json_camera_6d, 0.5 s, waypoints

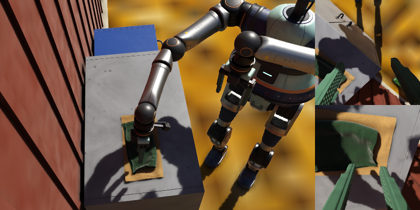R -66 187 1204, -11 70 71, 12 71 -69, 42. L 237 -31 1037, 0 57 82, 82 47 -33, 80. Camera 1178, 0 -57 -82
{"right": {"position": [-0.066, 0.187, 1.204], "rotation": [0.986, -0.009, 0.169, 0.124, 0.715, -0.688], "gripper": 0.042}, "left": {"position": [0.237, -0.031, 1.037], "rotation": [0.579, -0.671, 0.463, 0.815, 0.474, -0.333], "gripper": 0.080}}

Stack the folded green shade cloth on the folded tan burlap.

{"right": {"position": [-0.048, 0.084, 1.183], "rotation": [0.993, -0.080, 0.088, 0.117, 0.795, -0.595], "gripper": 0.080}, "left": {"position": [0.238, -0.031, 1.037], "rotation": [0.579, -0.671, 0.463, 0.816, 0.473, -0.333], "gripper": 0.080}}
